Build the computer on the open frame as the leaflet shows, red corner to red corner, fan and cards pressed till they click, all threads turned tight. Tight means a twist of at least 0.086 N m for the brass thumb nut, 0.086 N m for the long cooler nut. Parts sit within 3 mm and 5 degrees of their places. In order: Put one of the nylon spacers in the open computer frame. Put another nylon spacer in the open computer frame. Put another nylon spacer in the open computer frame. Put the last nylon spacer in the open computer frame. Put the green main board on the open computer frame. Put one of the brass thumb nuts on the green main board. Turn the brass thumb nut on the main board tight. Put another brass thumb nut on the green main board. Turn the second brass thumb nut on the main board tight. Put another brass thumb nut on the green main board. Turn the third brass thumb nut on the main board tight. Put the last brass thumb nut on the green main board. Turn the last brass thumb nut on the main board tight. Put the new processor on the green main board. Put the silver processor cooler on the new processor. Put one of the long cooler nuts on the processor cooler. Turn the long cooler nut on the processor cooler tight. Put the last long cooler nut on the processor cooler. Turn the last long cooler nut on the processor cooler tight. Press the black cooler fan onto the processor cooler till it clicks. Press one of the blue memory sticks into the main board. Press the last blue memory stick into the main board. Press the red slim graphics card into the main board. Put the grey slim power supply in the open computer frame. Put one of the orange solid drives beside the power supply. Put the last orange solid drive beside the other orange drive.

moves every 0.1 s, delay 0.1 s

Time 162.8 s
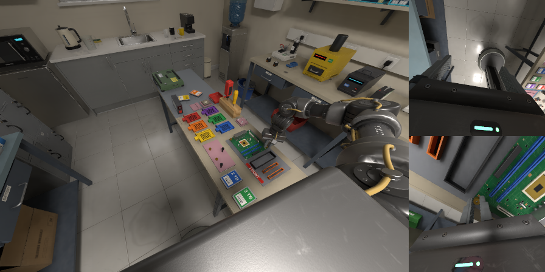C550 R598672367500600500406500534015e626573323 L365572288500600500593500537110e369493226

R500499501501533500500
R500499501501513500500
hold
hold
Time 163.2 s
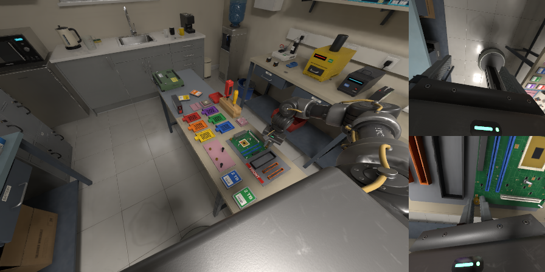C550 R598672367500600500427500568014e627574322 L365572288500600500593500537110e369493226

R500500500500500500500
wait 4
R500500500500476500510
R500501500500453500506
R500501500500444500500
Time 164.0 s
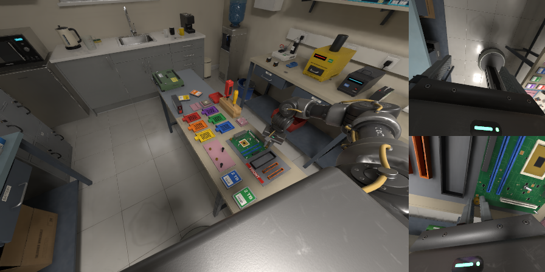C550 R598672367500600500413500549016e627574322 L365572288500600500593500537110e369493226

R500500500500445500500
R500500500500444500500
R500500499500444500500e499493503
R500500500500444500500
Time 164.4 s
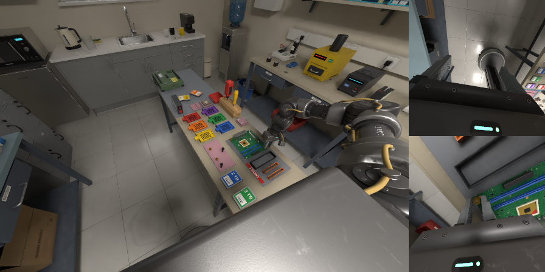C550 R598672367500600500405500470020e627573323 L365572288500600500593500537110e369493226

R500499500500451500490
R500500500500490500500
R500500500500531500500
R500500500500552500500
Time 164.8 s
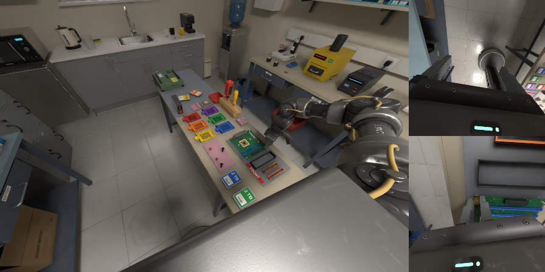C550 R598672367500600500423500436015e627571323 L365572288500600500593500537110e369493226

R500500500500551500494
R500500500500533500500
hold
hold
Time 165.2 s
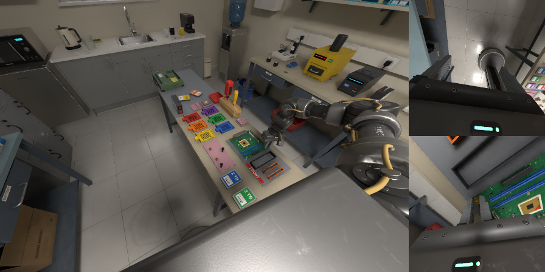C550 R598672367500600500401500490014e627573323 L365572288500600500593500537110e369493226

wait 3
R500500499
hold
hold
R500501499500523500500
R500501499500541500500
R500501499500532500500
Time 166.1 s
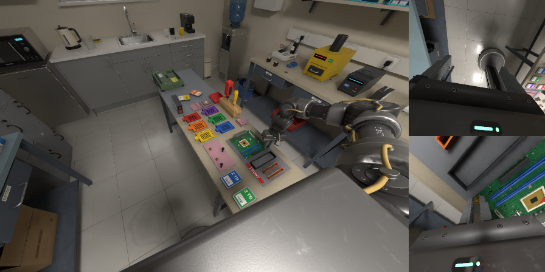C550 R598672367500600500401500511014e627573322 L365572288500600500593500537110e369493226

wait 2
R500501501500501500500
R500501501500501500510
R500501501500501500506
hold
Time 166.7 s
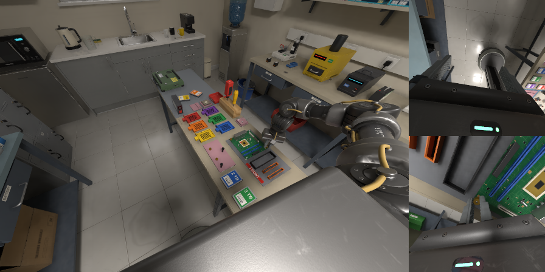C550 R598672367500600500404500529015e627574322 L365572288500600500593500537110e369493226

hold
R500498500500500500500
R497486499500497500500
R494475498500493500507e504486500
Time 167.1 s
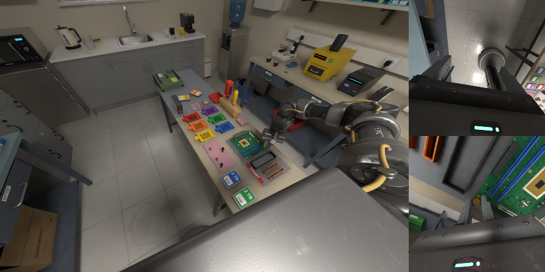C550 R598672367500600500404500530021e627574322 L365572288500600500593500537110e369493226

R486476496500485500500
R478482494500477500500
R470489493500468500500
R464494492500461500500
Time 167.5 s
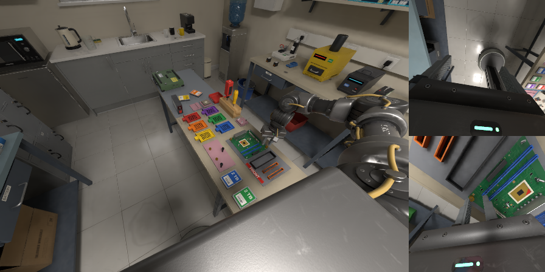C550 R592663366500600500400500509028e627570323 L365572288500600500593500537110e369493226

R460498489499457500500
R457499489500454500500e479501518
R457499489500454500500e477495520
R457499489500454500500e474494521
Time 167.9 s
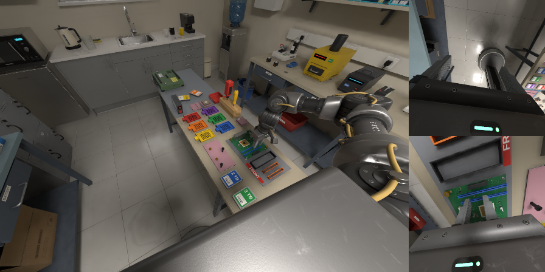C550 R576661362500600500414500449028e621571329 L365572288500600500593500537110e369493226

R457499489500454500500e473496520
R457499489500454500500e470497520
R457500489499454500500e466494521
R458500489499454500500e464494520
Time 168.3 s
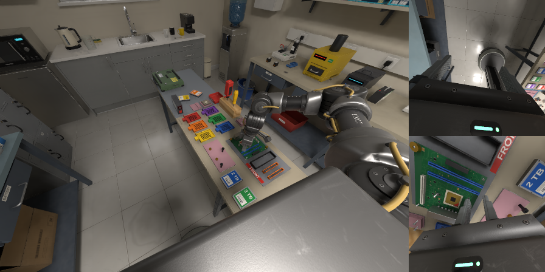C550 R557661357500600500467500406028e609569338 L365572288500600500593500537110e369493226

R457500489500453500500e462498518
R457501489500454500500e463503515
R459504489500456500500e462504513
R461508490500457500500e462504511
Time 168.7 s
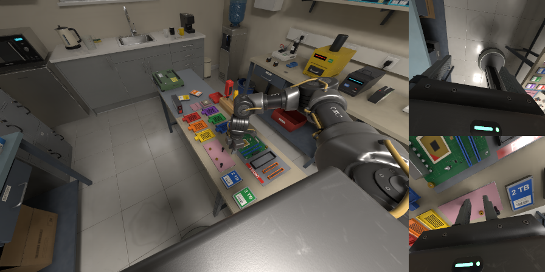C550 R539661353500600500534500406028e594568345 L365572288500600500593500537110e369493226

R467511492500463500500
R473513493500470501500
R482512495500480501500
R490508497500489500500
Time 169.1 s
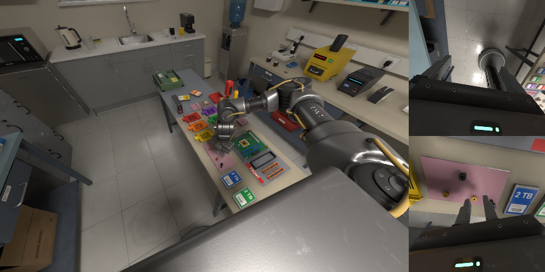C550 R525665349500600500578500438028e579571349 L365572288500600500593500537110e370493226

R496504499500495500500
hold
hold
hold
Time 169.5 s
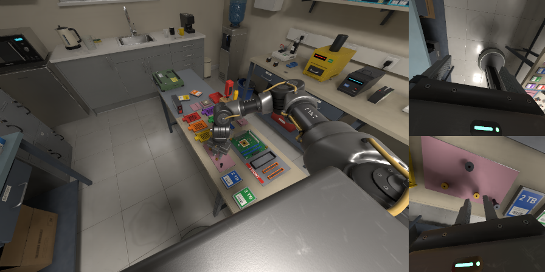C550 R521668349500600500585500447028e576572350 L365572288500600500593500537110e369493226

R500502500
R500504500
R499508500
R499511500
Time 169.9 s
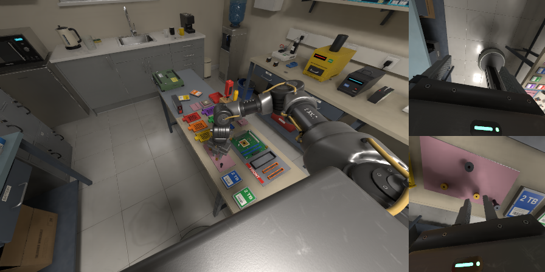C550 R521669349500600500585500447028e576573349 L365572288500600500593500537110e369493226

R499512500
R499512500
R500509500
R500506500
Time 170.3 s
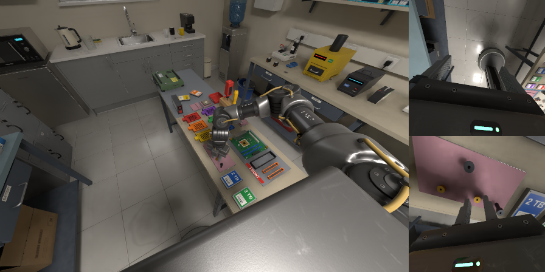C550 R521674349500600500585500447028e575576349 L365572288500600500593500537110e369493226

hold
hold
R500500500500500500483
hold
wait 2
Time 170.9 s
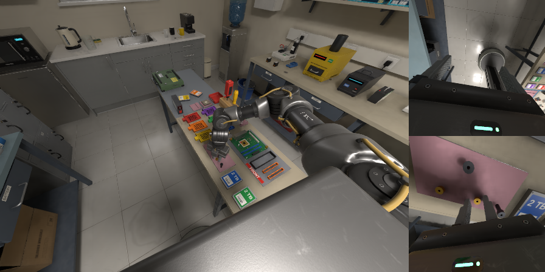C550 R521675349500600500584500446027e574577349 L365572288500600500593500537110e369493226

hold
hold
R500500500500500500495
R500500500500500500504
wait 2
R500481500
R502463501500498500500
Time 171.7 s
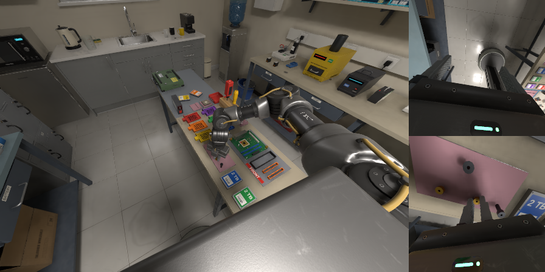C550 R521675349500600499584499447015e574577349 L365572288500600500593500537110e369493226

R506460505500494500500e510471504
R511468508500490500500e512475502
R517477515500482500500e516478500
R525485522500475500500
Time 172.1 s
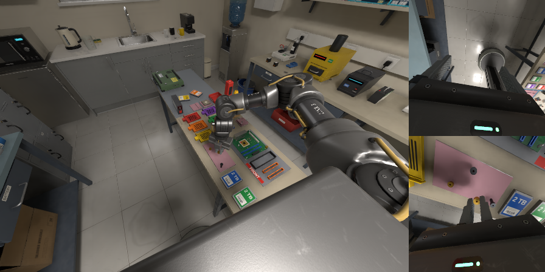C550 R524659352500600500590500457015e579567350 L365572288500600500593500537110e369493226

R532492529500469500500
R536496532500464500500
R538499534500462500500
R538499534500461500500
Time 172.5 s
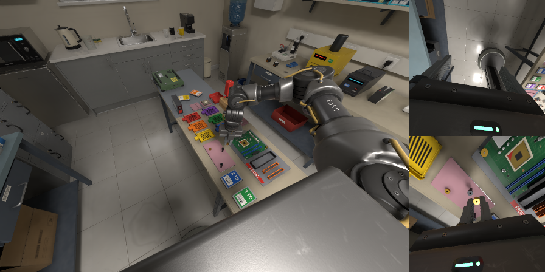C550 R538656364500600500600500503015e589560348 L365572288500600500593500537110e369493226

R538499535501460500500
R539500535501459500500
R539501535501459500500e508491498
R539501535501459500500
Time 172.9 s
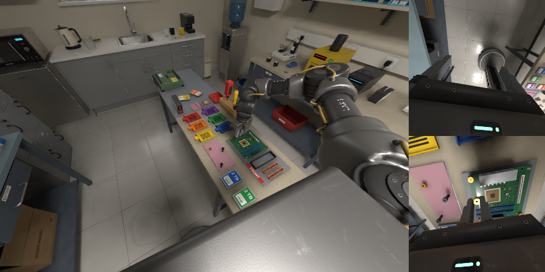C550 R555656379500600500581501558015e596558345 L365572288500600500593500537110e369493226

R538503534501460499500
R537505532500462499500
R533510530500466500500
R528514527501470500500e490517504
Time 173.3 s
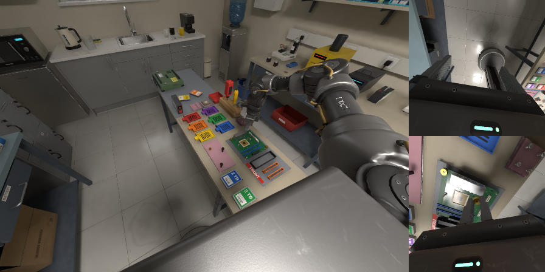C550 R571657393500600500537500593015e596555346 L365572288500600500593500537110e369493226

R521519519501477500500e490523503
R516520513500483500500
R510516508500490499500
R504511504501495499500
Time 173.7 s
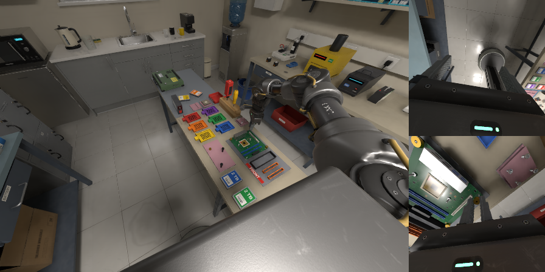C550 R580665400500600499507501600015e590563347 L365572288500600500593500537110e369493226

R501505501501498500500
hold
hold
R500500500
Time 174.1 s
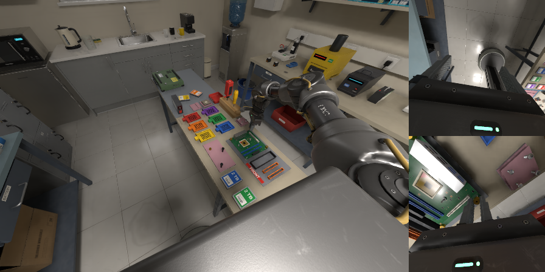C550 R580667401500600500504500600015e589566347 L365572288500600500593500537110e369493226

hold
hold
hold
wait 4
R500501500
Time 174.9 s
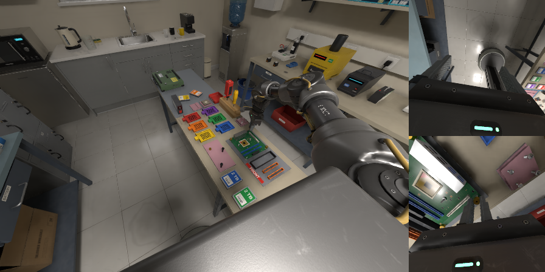C550 R580668401500600500504500600015e589566347 L365572288500600500593500537110e369493226

R500503499
R500504499
R500504500
R500504501
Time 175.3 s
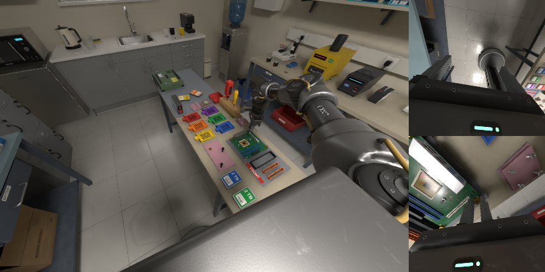C550 R580669401500600500504500600015e588566347 L365572288500600500593500537110e369493226

R500505500
R500500500
hold
hold
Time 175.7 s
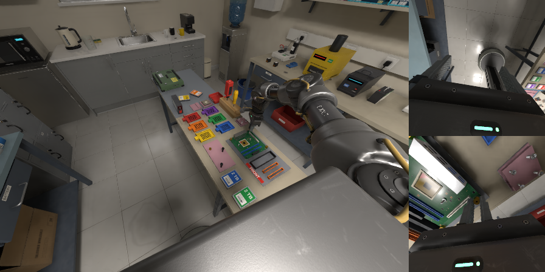C550 R580669401500600500504500600015e588567348 L365572288500600500593500537110e369493226

hold
R500500500
hold
hold
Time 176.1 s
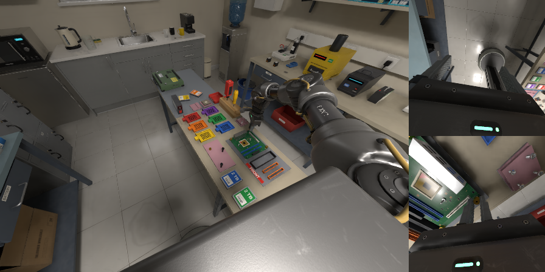C550 R580669401500600500504500600015e588567348 L365572288500600500593500537110e369493226

R500501501
R500502501
hold
R499501500
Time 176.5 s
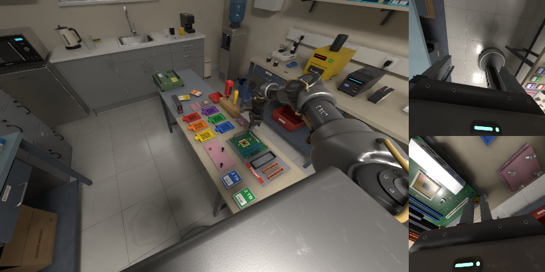C550 R580669401500600500504500600015e588567348 L365572288500600500593500537110e369493226

hold
R500500499
hold
R500500499
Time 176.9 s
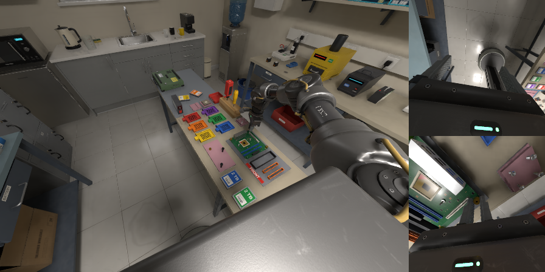C550 R580669401500600500504500600015e588567348 L365572288500600500593500537110e369493226

R500500499
hold
R501499499
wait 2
R502500499
